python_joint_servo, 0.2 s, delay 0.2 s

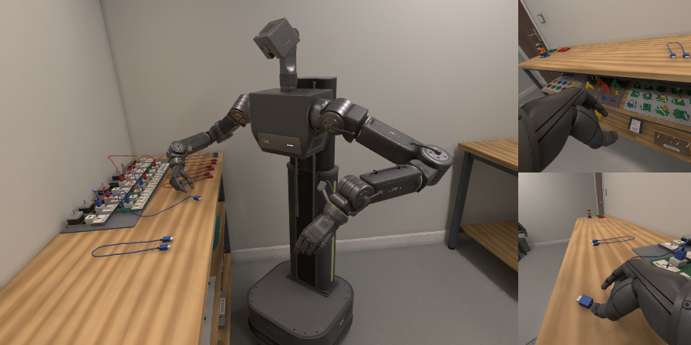R joints -39 55 28 118 106 -56 -5, 341 -301 43, -16 68 -72, 97 23 0, 16, tips 12 19 104, 13 60 105, 5 37 62, -8 34 55, -18 33 50. L joints -21 66 11 122 72 -47 32, 425 298 50, -1 -48 -88, -100 0 1, 17, tips 12 -19 104, 13 -60 105, 5 -36 62, -8 -34 56, -18 -33 50. Torso joints 686. Base. Camera 994 679 526, -69 -63 -36, -65 76 -6
right.servo_j([-0.688, 0.955, 0.493, 2.065, 1.848, -0.971, -0.087])
right.gripper.move(0.016)
right.move_thumb(0.012, 0.019, 0.104)
right.move_index(0.013, 0.060, 0.105)
right.move_middle(0.005, 0.037, 0.062)
right.move_ring(-0.008, 0.034, 0.055)
right.move_little(-0.018, 0.033, 0.050)
left.servo_j([-0.373, 1.152, 0.184, 2.130, 1.259, -0.820, 0.552])
left.gripper.move(0.017)
left.move_thumb(0.012, -0.019, 0.104)
left.move_index(0.013, -0.060, 0.105)
left.move_middle(0.005, -0.036, 0.062)
left.move_ring(-0.008, -0.034, 0.056)
left.move_little(-0.018, -0.033, 0.050)
torso.move(0.686)
base.move(0.000, 0.000, 0.000)

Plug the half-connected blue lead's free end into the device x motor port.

right.servo_j([-0.726, 0.886, 0.421, 2.126, 1.715, -0.838, -0.022])
right.move_thumb(0.013, 0.019, 0.104)
right.move_index(0.012, 0.059, 0.105)
right.move_little(-0.018, 0.033, 0.049)
left.move_thumb(0.012, -0.019, 0.105)
left.move_middle(0.005, -0.036, 0.063)
